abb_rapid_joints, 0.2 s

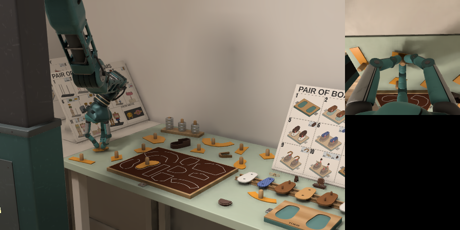R joints -17 27 54 34 -102 60, 448 174 788, 0 0 -100, 74 -67 0, 9, tips 0 -12 152, 11 7 152, -12 7 152. Torso joints 750. Base. Camera -864 -850 1349, 85 46 -27, 47 -88 -1
MoveAbsJ [-16.8,27.0,53.5,34.1,-101.7,59.6], vmax, fine, tool0;
g_MoveTo 8.9;
Set_thumb [0.0,-11.8,151.8];
Set_index [11.4,6.6,151.9];
Set_middle [-11.5,6.7,151.7];
Set_torso [750.2];
Set_base [0.0,0.0,0.0];

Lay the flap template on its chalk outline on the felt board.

MoveAbsJ [-16.7,24.4,62.5,34.9,-106.2,62.0], vmax, fine, tool0;
g_MoveTo 0.0;
Set_thumb [0.0,-2.1,147.0];
Set_index [-1.7,-0.9,144.3];
Set_middle [1.6,-0.8,144.1];
